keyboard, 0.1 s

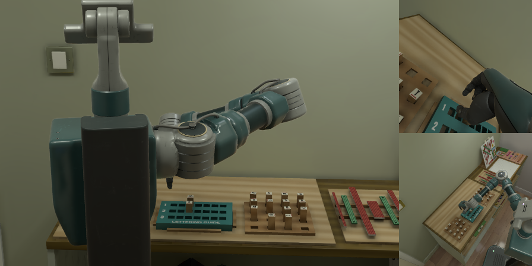R -83 731 1796, 0 100 3, 4 -3 100, 11, tips 15 28 124, 15 66 126, 7 43 70, -10 40 63, -21 40 56. Base. Camera 830, 0 31 95, 100 0 0

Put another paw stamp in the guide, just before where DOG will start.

> a24 r1 w5 k1 q1 ring 0 0 1
